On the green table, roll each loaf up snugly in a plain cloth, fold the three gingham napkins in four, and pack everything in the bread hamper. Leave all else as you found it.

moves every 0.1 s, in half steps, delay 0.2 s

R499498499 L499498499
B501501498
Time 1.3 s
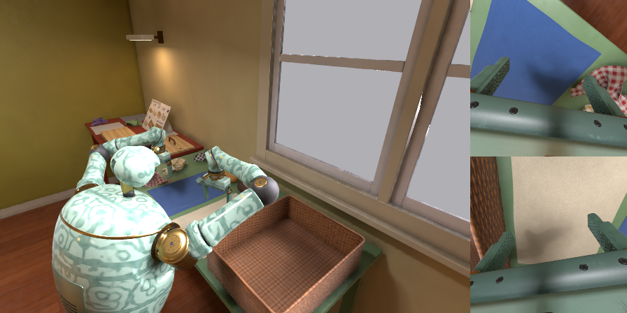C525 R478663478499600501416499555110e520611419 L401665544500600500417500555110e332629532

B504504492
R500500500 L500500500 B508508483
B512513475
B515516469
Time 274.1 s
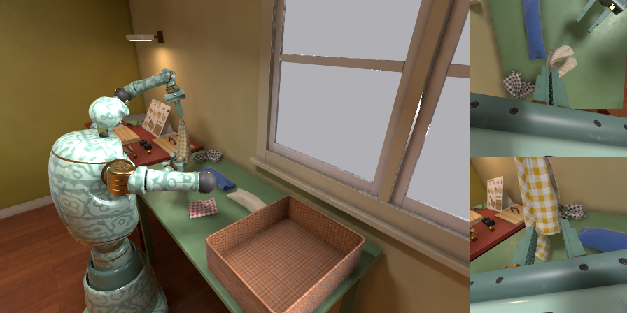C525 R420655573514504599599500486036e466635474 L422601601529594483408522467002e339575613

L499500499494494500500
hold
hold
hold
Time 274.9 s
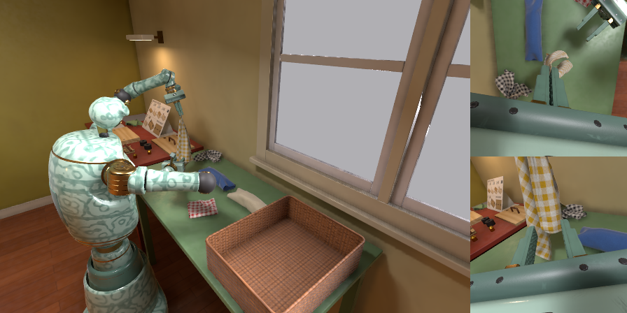C525 R420655573514504599599500486036e466635474 L422601601531593480412520458002e338577614

hold
hold
hold
hold
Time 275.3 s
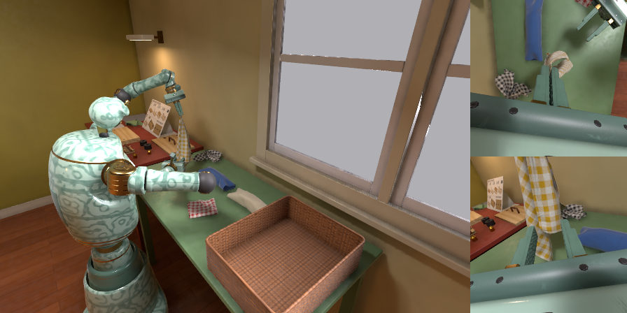C525 R420655573514504599599500486036e466635474 L422601601531593481412520457002e337577614

hold
hold
hold
hold
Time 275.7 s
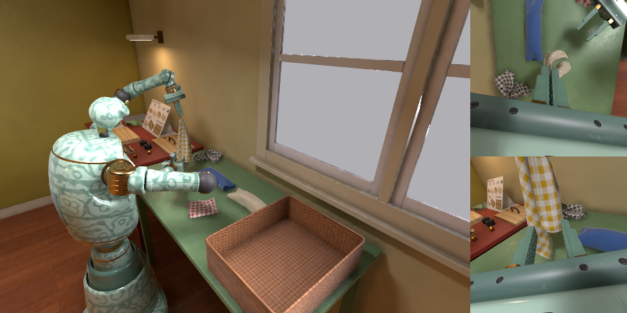C525 R420655573514504599599500486036e466635474 L422601601531593481412520457002e337577614

hold
hold
hold
hold
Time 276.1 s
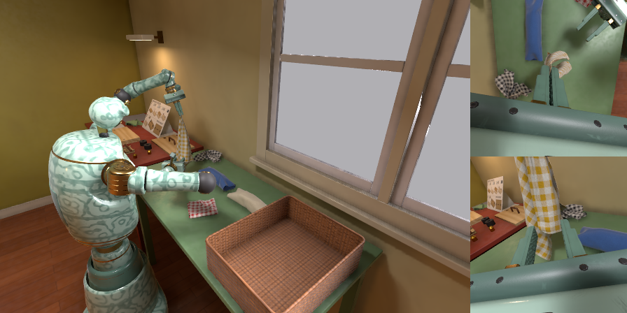C525 R420655573514504599599500486036e466635474 L422601601531593481412520457002e337577614

hold
hold
hold
hold
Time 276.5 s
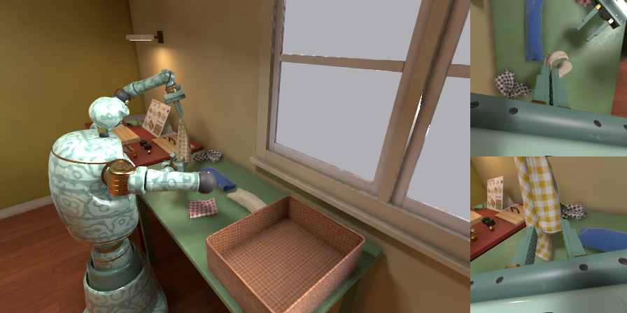C525 R420655573514504599599500486036e466635474 L422601601531593481412520457002e337577614

hold
hold
hold
R511500497500492500500
R525502493500482500497
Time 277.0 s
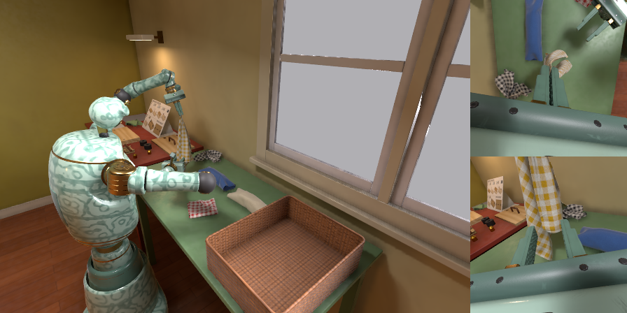C525 R420655573514504599599500486036e466635474 L422601601531593481412520457002e337577614

R536504493500474500500
R541504497500468500500
R538504503500466500500
R536506506500468500500
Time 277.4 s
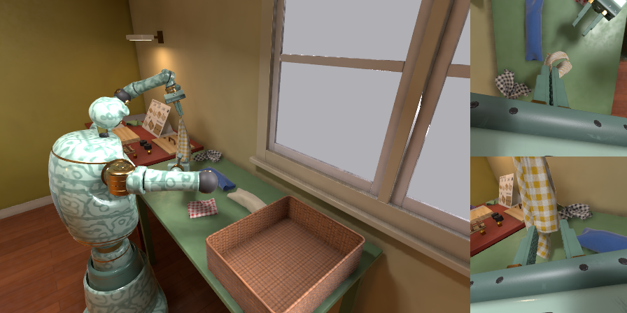C525 R426655572499503600600500501033e469630466 L422601601531593481412520457002e337577614

R521506503499480499500e497530468
Re493542478
R499500499e492546482
Re491544483
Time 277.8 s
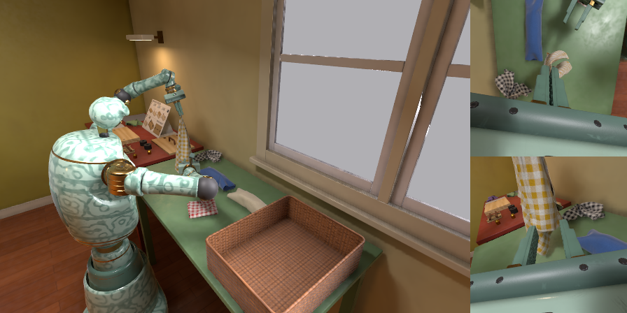C525 R432656573481504598598500519033e469631456 L422601601531593481412520457002e337577614

R502496504501494501500e487550485
R511496515501482501500
R524504522500472500500
R532512527499470499500
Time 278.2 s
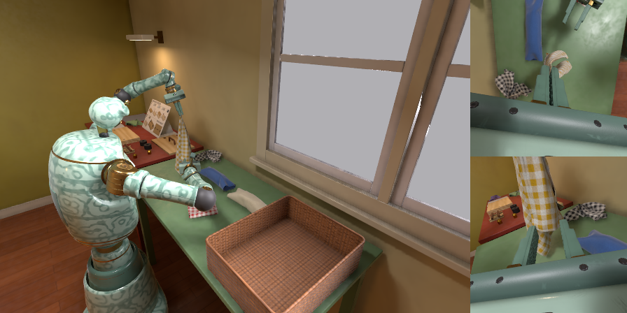C525 R433656574477503597597500523033e467641453 L422601601531593481412520457002e337577614

R533512533499468499497
R523504543500466500497
R518504552501466501500
R514504559500468500500
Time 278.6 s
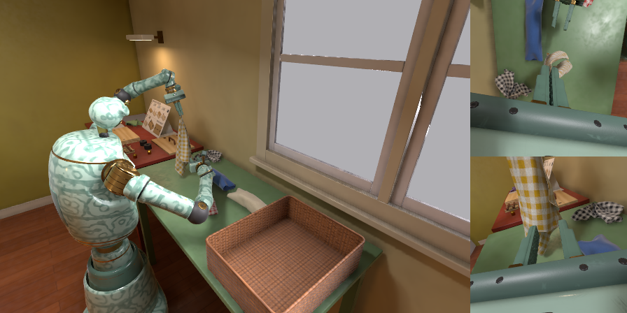C525 R440658581455504589589499545030e459661457 L422601601531593481412520457002e337577614

R512504558500472500500
R508502545500478500500
R504502528500486500500
R502500513
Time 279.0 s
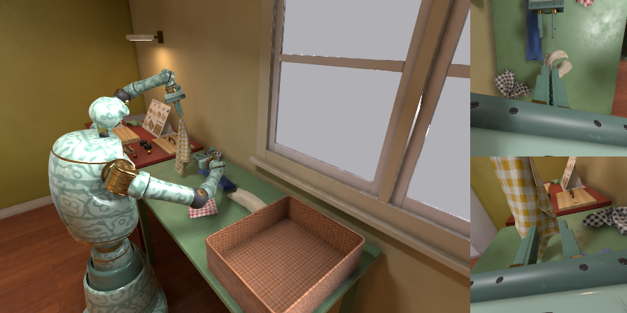C525 R443659593436503577577499564030e456659479 L422601601531593481412520457002e337576614

R500500503499500499500
R501500499
hold
R499500501
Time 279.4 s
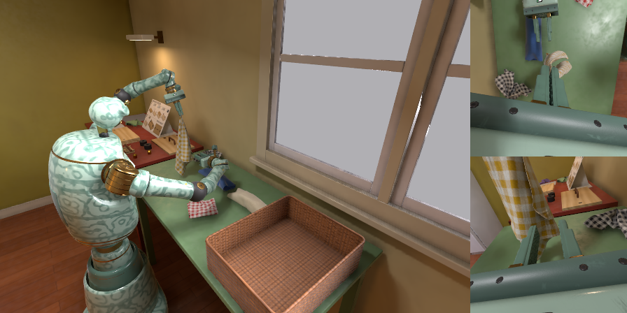C525 R443659595433503574574499567030e454655487 L422601601531593481412520457002e337577614

R490500507
R485500513
R480500519
R476500524
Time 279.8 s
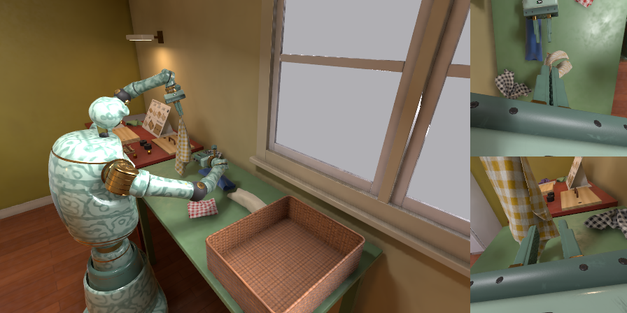C525 R442659597433503574574500567030e454655488 L422601601531593481412520457002e337577614

R474500525
R474500525
R476500527
R477500525
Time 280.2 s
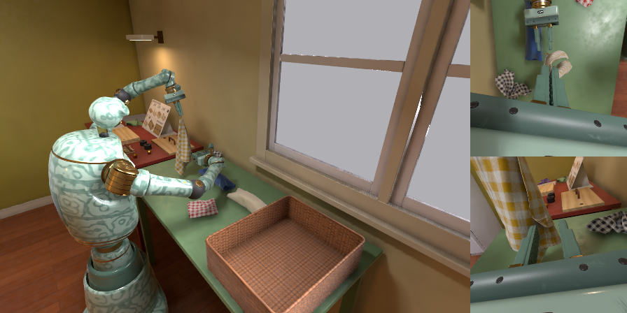C525 R437660602433503574574500567030e451655492 L422601601531593481412520457002e337577614

R481500518
R488500510
hold
hold
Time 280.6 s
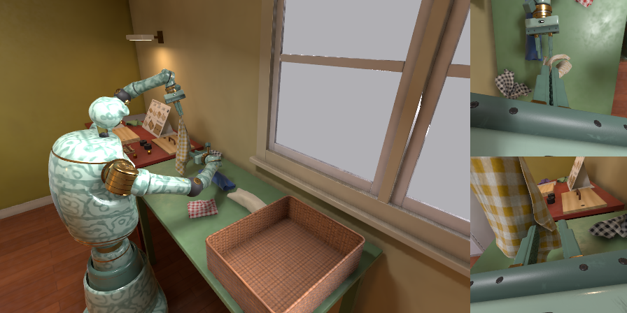C525 R433660607433503574574500567030e448655497 L422601601531593481412520457002e337577614

hold
hold
hold
hold
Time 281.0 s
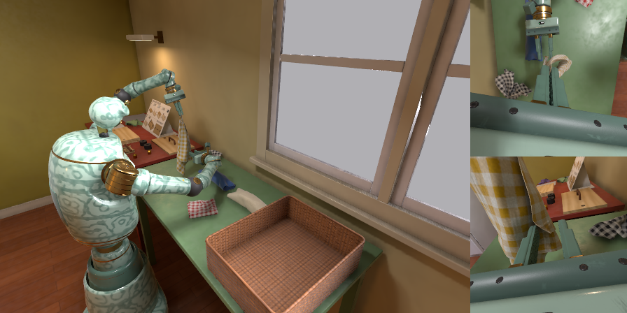C525 R432660607433503574574500567030e448655497 L422601601531593481412520457002e337577614

hold
hold
hold
hold
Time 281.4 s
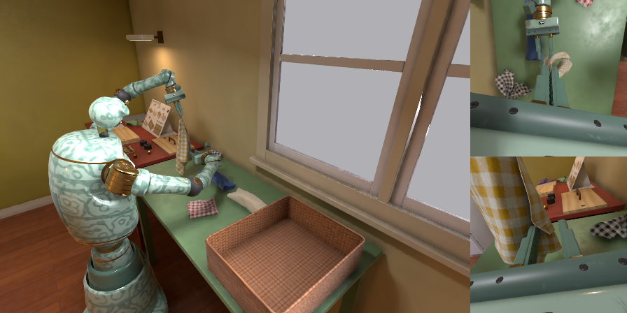C525 R432660607433503574574500567030e448655497 L422601601531593481412520457002e337577614

hold
hold
hold
hold
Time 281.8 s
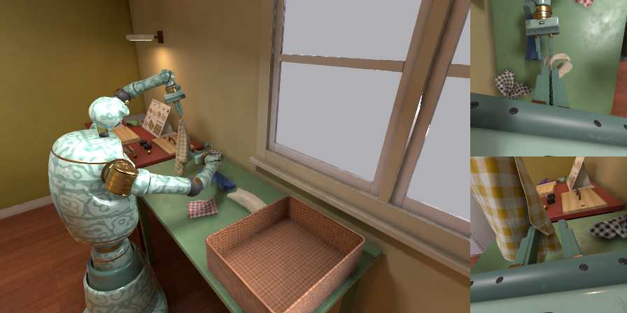C525 R432660607433503574574500567030e448655497 L422601601531593481412520457002e337577614

hold
hold
hold
hold
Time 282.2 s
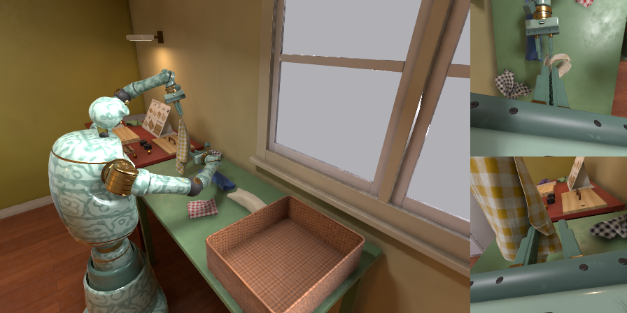C525 R432660607433503574574500567030e448655497 L422601601531593481412520457002e337577614

hold
hold
hold
hold
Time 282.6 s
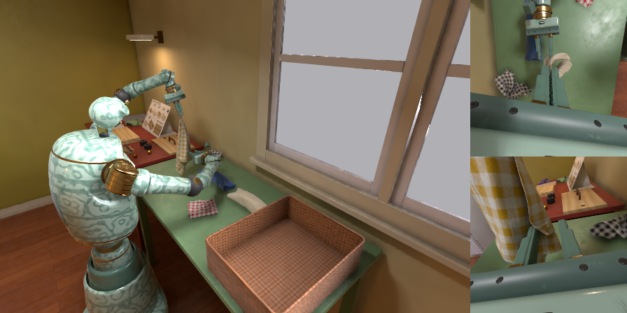C525 R432660607433503574574500567030e448655497 L422601601531593481412520457002e337577614

hold
R496498504499500501496
R493496507499500501492
R490496507
R492496506
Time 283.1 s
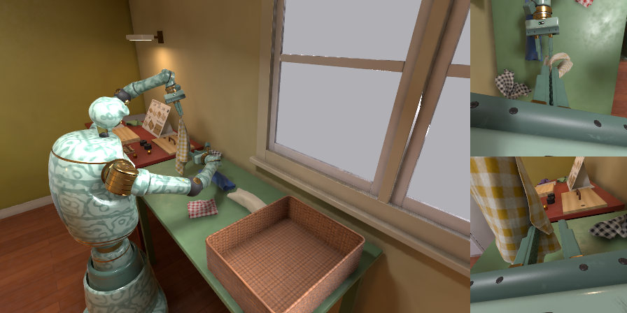C525 R432660607433503574574500567026e448655497 L422601601531593481412520457002e337577614

R494496503
hold
hold
hold
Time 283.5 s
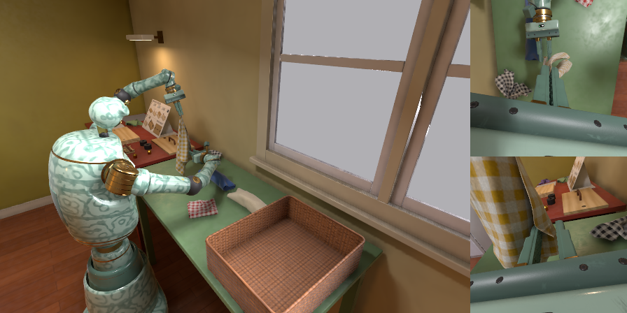C525 R431659609433503574574501567022e447655499 L422601601531593481412520457002e337577614

hold
R499498499500500500478
hold
R500500500
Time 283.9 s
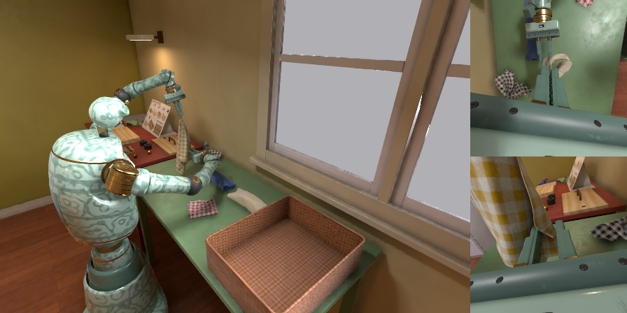C525 R431659609433503574574501567022e447655499 L422601601531593481412520457002e337577614

hold
hold
R499498499
hold
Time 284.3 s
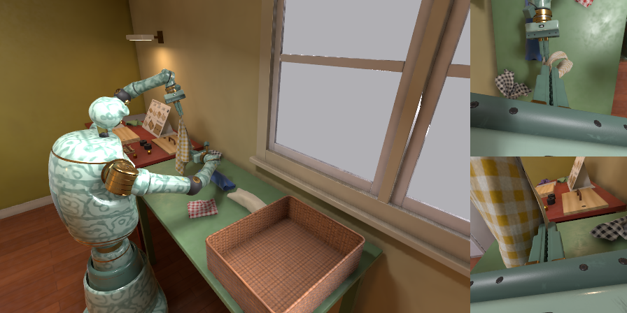C525 R431659609433503574574501567002e447654499 L422601601531593481412520457002e337577614

hold
hold
hold
hold
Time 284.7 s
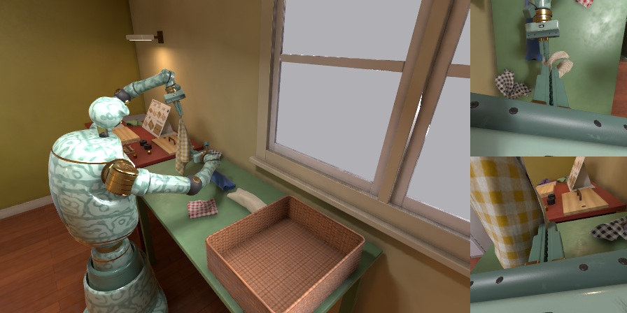C525 R431659609433504574574501567002e447655499 L422601601531593481412520457002e337577614

hold
R500496492497502497500 L496498502506508500500
R501494482496502496500 L489500503511516500500
R502492472494502495500 L483500504517524499500
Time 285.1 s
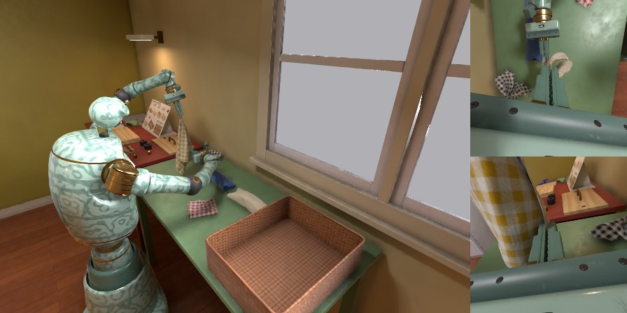C525 R431659609433503574574501567002e447655499 L422601601531593481412520457002e337577614

R501492469493502493500 L482500505520528499500
R500490467491502492500 L480500506518530501500
R501488466491502492500 L480500504518530501500
R501490466491502492500 L480500504520530499500
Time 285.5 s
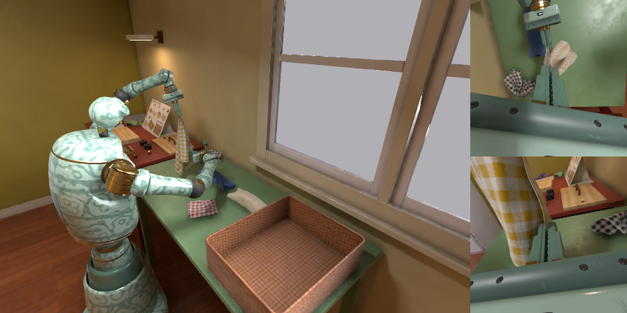C525 R431658604435510575576501566002e452654492 L419601602529595486406525475002e336577615

R500490467493502493500 L480502504520530499500
R500488467493502493500 L480502504520530499500
R500486467491502492500 L480502501520530499500
R500486467491502492500 L480502501518532501500
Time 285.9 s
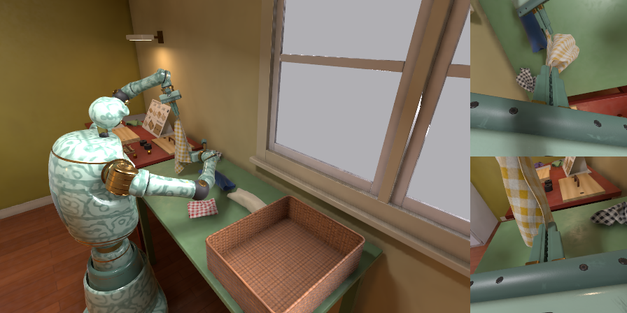C525 R431656597437518575577500564002e458651484 L415601603527596494404527500002e334578616

R499486466491502492500 L480502501518532501500
R499488466491502492500 L482504499520530499500
R499486469490502493500 L481502497520530499500
R499486469491502492500 L481502497520530499500
